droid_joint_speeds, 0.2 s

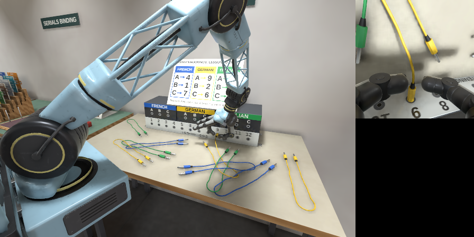R joints 31 50 33 94 -6 44 -116, 769 -6 58, 0 36 -93, -39 86 33, 17, tips 0 -21 158, 30 122 160, 0 19 160, -30 122 160. Torso joints 477. Base. Camera 6 -466 501, 66 66 -36, 70 -72 -2

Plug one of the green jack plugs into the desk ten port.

[0.16, -0.37, -0.07, 0.24, 0.03, 0.06, -0.16, 0.89, 0.000, 0.000, 0.000, 0.000, 0.000, 0.000, 0.000, -0.005, -0.001, 0.000, 0.000, 0.000, -0.003, 0.000, 0.000, 0.00]
